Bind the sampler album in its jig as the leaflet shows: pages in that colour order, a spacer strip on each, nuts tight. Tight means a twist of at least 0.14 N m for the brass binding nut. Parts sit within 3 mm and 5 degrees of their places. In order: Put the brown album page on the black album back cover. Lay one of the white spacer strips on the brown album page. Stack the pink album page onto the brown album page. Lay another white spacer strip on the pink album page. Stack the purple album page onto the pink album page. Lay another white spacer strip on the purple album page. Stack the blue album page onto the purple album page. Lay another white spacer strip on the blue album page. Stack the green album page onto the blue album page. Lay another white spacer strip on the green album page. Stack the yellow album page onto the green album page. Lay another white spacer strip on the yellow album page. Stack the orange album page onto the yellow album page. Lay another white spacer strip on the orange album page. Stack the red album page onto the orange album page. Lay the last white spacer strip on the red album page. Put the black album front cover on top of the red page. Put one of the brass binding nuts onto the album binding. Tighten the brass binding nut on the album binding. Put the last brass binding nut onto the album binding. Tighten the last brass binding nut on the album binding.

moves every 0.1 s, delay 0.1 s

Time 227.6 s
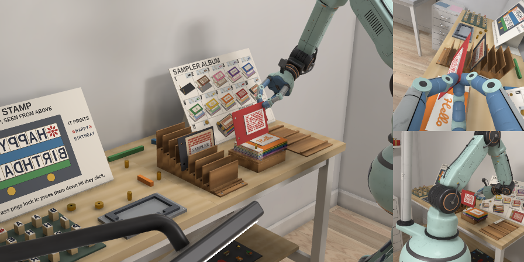C522 R553655699445541428436534569000t500492646i505503645m496503646e613555703

R505507513487501486500
R503507511487501486500
R502508510487501486500
R501508510487501486500
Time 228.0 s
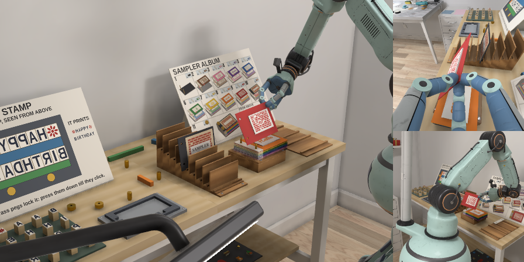C522 R554658703451538421445557561000t500492646i505503645m496503646e610562709

R501508510487501486500
R502509509487501486500
R502510509487501486500
R502511509487501486500
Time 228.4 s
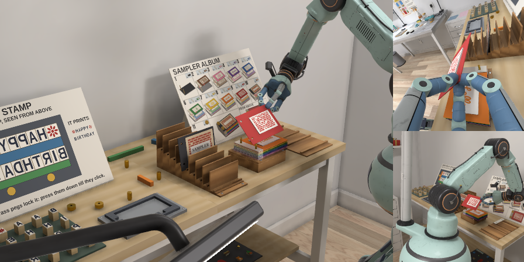C522 R555661707457531415461578548000t500492646i505503645m496503646e608571715

R501512509487501486500
R502513509487501487500
R502514509487501487500
R502514509487501486500
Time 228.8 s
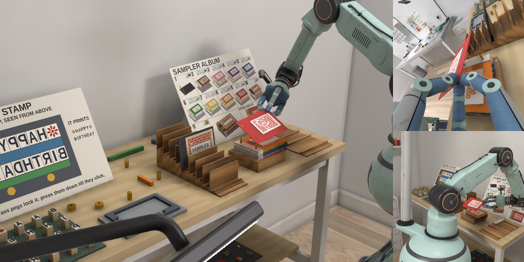C522 R556667711462522410480593531000t500492646i505503645m496503646e606583721

R502514509487501486500
R502514509488502487500
R501512509489502488500
R501511507490501489500
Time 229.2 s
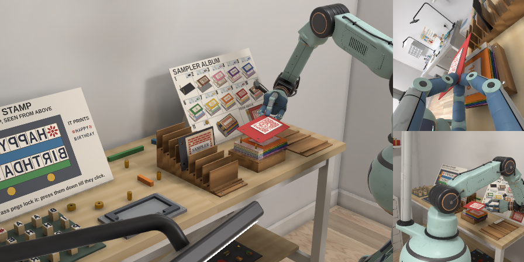C522 R557672715464513408500599513000t500492646i505503645m496503646e605595726

R501508504493500493500
R501504502496500496500
R500501501
hold
